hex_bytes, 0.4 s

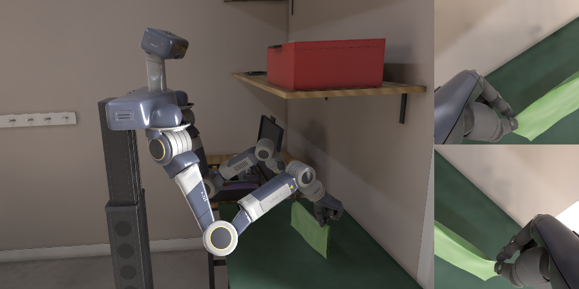R 335 538 1011, 0 99 12, 96 -3 29, 0, tips 17 38 125, 20 51 126, 6 45 62, -10 43 56, -22 41 51. L 286 538 1214, 4 100 -2, -99 3 -16, 0, tips 15 -37 126, 17 -51 125, 6 -45 63, -10 -43 56, -22 -42 51. Base. Camera 721, -1 25 97, 100 4 0

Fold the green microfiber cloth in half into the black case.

86E5F578B7F07B8708FF0800800800800800800800800800800800800800800800813AD176D829816765FFF800800800800800800800800800800800800800800800800800800
